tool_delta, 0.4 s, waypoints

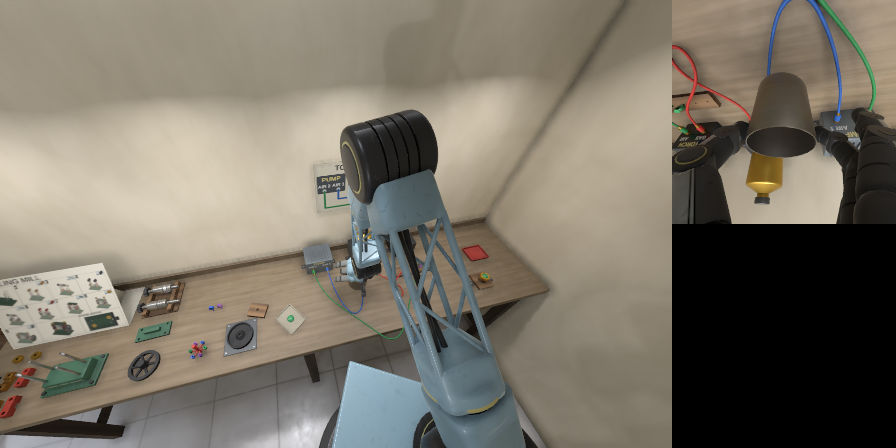R 97 861 557, 0 88 47, -100 0 -1, 84, tips 0 -58 176, 30 97 176, 0 49 178, -30 96 176. Base. Head 15 45. Camera 1814, 0 71 71, 100 0 0

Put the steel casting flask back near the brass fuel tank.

R525525527501500502486t500510500i500500500m500485499r500501500
